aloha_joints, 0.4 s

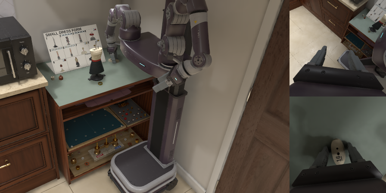R joints 106 94 9 43 -16 40 -48, -107 -620 815, -15 15 -98, 70 71 0, 61. L joints 70 1 29 117 -141 -68 -152, 251 331 1234, 42 -58 -70, -82 -58 -1, 69. Torso joints 898. Base. Camera 941 1085 1884, -52 -63 -58, -80 59 7
[1.222, 0.023, 0.506, 2.042, -2.453, -1.188, -2.654, 0.74, 1.852, 1.641, 0.162, 0.754, -0.287, 0.706, -0.843, 0.65, 0.898, 0.000, 0.000, 0.000]

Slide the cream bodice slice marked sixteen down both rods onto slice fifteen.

[1.222, 0.021, 0.506, 2.043, -2.453, -1.189, -2.653, 0.74, 1.853, 1.649, 0.157, 0.748, -0.280, 0.714, -0.851, 0.05, 0.898, 0.000, 0.000, 0.000]
